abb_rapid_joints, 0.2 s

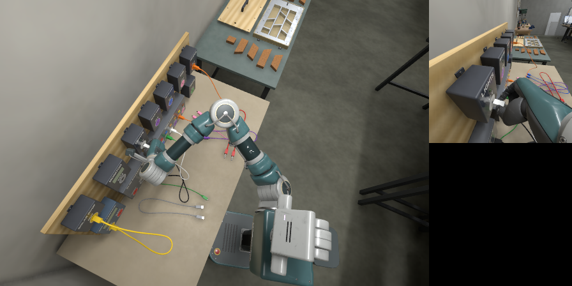R joints 125 37 -132 103 -108 96 -2, 590 -280 316, 58 -18 -79, -31 -95 -1, 0, tips 14 43 121, 15 65 126, 7 45 63, -10 43 56, -22 42 50. Torso joints 777. Base. Camera 318 34 1211, -2 -40 -91, -98 -16 9
MoveAbsJ [124.8,37.1,-131.8,102.9,-108.4,96.1,-1.7], vmax, fine, tool0;
g_MoveTo 0.0;
Set_thumb [13.6,43.3,121.0];
Set_index [14.8,65.1,126.1];
Set_middle [6.9,44.8,62.7];
Set_ring [-9.9,43.5,56.2];
Set_little [-22.4,41.6,50.5];
Set_torso [776.8];
Set_base [0.0,0.0,0.0];

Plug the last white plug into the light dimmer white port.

MoveAbsJ [124.2,36.5,-131.6,101.6,-109.0,95.1,-2.2], vmax, fine, tool0;
Set_thumb [21.0,75.4,101.3];
Set_index [25.4,17.1,98.5];
Set_middle [6.8,44.7,62.7];
Set_ring [-10.0,43.5,56.2];
Set_little [-22.1,41.5,50.4];
Set_base [0.0,0.1,0.0];
